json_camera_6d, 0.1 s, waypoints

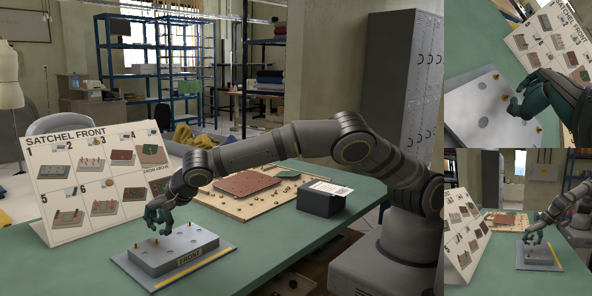R -153 203 818, -5 96 28, -80 -20 56, 6, tips 15 25 91, 15 52 92, 5 36 59. Base. Camera 450, -1 -97 -24
{"arm": {"position": [-0.153, 0.203, 0.818], "rotation": [-0.593, 0.198, -0.780, -0.803, -0.205, 0.559], "gripper": 0.006, "thumb": [0.015, 0.025, 0.091], "index": [0.015, 0.052, 0.092], "middle": [0.005, 0.036, 0.059]}, "base": [0.000, 0.000, 0.000]}

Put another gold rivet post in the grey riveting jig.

{"arm": {"position": [-0.149, 0.194, 0.821], "rotation": [-0.594, 0.199, -0.780, -0.803, -0.205, 0.560], "gripper": 0.006, "thumb": [0.015, 0.026, 0.091], "index": [0.015, 0.052, 0.092], "middle": [0.005, 0.036, 0.062]}, "base": [0.000, 0.000, 0.000]}
